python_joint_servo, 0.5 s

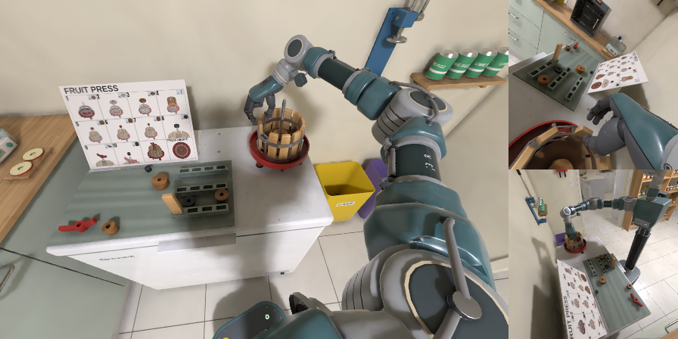R joints 86 58 -80 67 120 -76 -61, 603 -306 191, -1 4 -100, 38 92 3, 24, tips 15 26 124, 24 66 126, 6 66 125, -9 40 63, -21 38 56. Torso joints 722. Base. Camera 122 -40 588, 56 -29 -77, -46 -89 0
arm.servo_j([1.495, 1.010, -1.401, 1.176, 2.087, -1.320, -1.063])
arm.gripper.move(0.024)
arm.move_thumb(0.015, 0.026, 0.124)
arm.move_index(0.024, 0.066, 0.126)
arm.move_middle(0.006, 0.066, 0.125)
arm.move_ring(-0.009, 0.040, 0.063)
arm.move_little(-0.021, 0.038, 0.056)
torso.move(0.722)
base.move(0.000, 0.000, 0.000)

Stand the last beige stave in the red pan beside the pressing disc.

arm.servo_j([1.596, 1.094, -1.436, 1.644, 1.824, -1.097, -0.348])
arm.gripper.move(0.028)
arm.move_thumb(0.015, 0.025, 0.124)
arm.move_index(0.024, 0.069, 0.126)
arm.move_middle(0.006, 0.068, 0.126)
arm.move_ring(-0.010, 0.040, 0.066)
arm.move_little(-0.021, 0.039, 0.059)
torso.move(0.732)
